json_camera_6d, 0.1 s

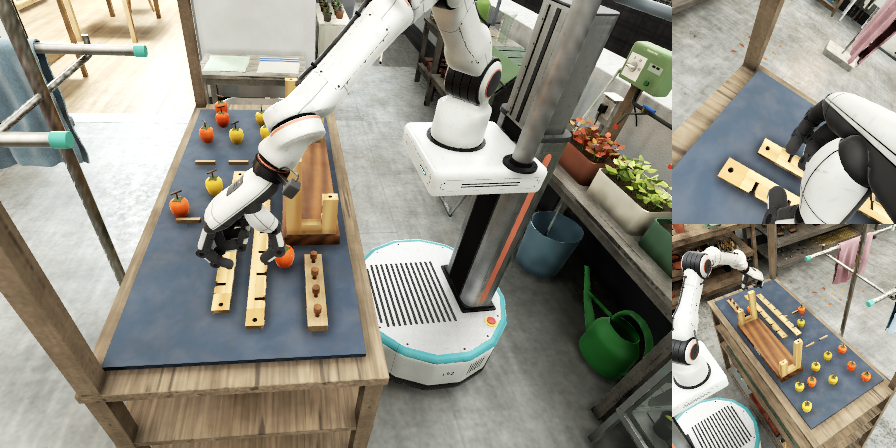R -170 79 770, 10 81 57, -99 14 -2, 30, tips 22 31 158, 23 103 159, 9 62 106, -14 57 94, -30 55 85. Base. Camera 1484, 6 -76 -64
{"arm": {"position": [-0.170, 0.079, 0.770], "rotation": [0.103, 0.562, -0.821, -0.989, 0.145, -0.025], "gripper": 0.030, "thumb": [0.022, 0.031, 0.158], "index": [0.023, 0.103, 0.159], "middle": [0.009, 0.062, 0.106], "ring": [-0.014, 0.057, 0.094], "little": [-0.030, 0.055, 0.085]}, "base": [0.000, 0.000, 0.000]}

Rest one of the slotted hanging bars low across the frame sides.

{"arm": {"position": [-0.160, 0.128, 0.769], "rotation": [0.106, 0.618, -0.779, -0.994, 0.065, -0.084], "gripper": 0.031, "thumb": [0.022, 0.031, 0.157], "index": [0.022, 0.103, 0.159], "middle": [0.009, 0.062, 0.106], "ring": [-0.014, 0.057, 0.094], "little": [-0.030, 0.055, 0.084]}, "base": [0.000, 0.000, 0.000]}
